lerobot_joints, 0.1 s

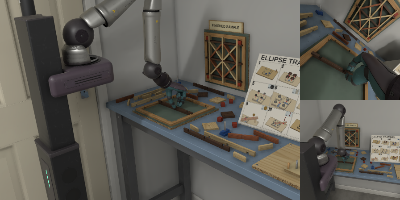R joints 12 63 -3 122 -14 -46 3, 463 -56 918, 7 1 -100, 100 -3 7, 12, tips 14 32 124, 19 58 125, 7 60 124, -10 41 60, -22 40 54. Torso joints 889. Base. Camera -475 -1225 1508, 53 78 -35, 81 -59 -8
{"j1.pos": 11.7, "j2.pos": 62.5, "j3.pos": -2.6, "j4.pos": 122.1, "j5.pos": -13.5, "j6.pos": -46.0, "j7.pos": 2.7, "grip.pos": 13, "thumb_x.pos": 14.0, "thumb_y.pos": 32.0, "thumb_z.pos": 124.0, "index_x.pos": 18.9, "index_y.pos": 58.4, "index_z.pos": 124.7, "middle_x.pos": 6.8, "middle_y.pos": 60.3, "middle_z.pos": 124.2, "ring_x.pos": -9.7, "ring_y.pos": 41.0, "ring_z.pos": 59.6, "little_x.pos": -22.0, "little_y.pos": 40.4, "little_z.pos": 53.9, "t1.pos": 888.9, "forward.pos": 0.0, "left.pos": 0.0, "turn_left.pos": 0.0}

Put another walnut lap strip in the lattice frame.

{"j1.pos": 9.0, "j2.pos": 56.4, "j3.pos": -1.8, "j4.pos": 123.1, "j5.pos": -10.3, "j6.pos": -41.7, "j7.pos": 3.1, "grip.pos": 19, "thumb_x.pos": 15.0, "thumb_y.pos": 29.0, "thumb_z.pos": 124.0, "index_x.pos": 21.9, "index_y.pos": 65.4, "index_z.pos": 124.7, "middle_x.pos": 6.8, "middle_y.pos": 65.3, "middle_z.pos": 125.2, "ring_x.pos": -9.7, "ring_y.pos": 39.7, "ring_z.pos": 66.0, "little_x.pos": -21.3, "little_y.pos": 39.1, "little_z.pos": 59.5, "t1.pos": 888.9, "forward.pos": 0.0, "left.pos": -0.1, "turn_left.pos": 0.0}
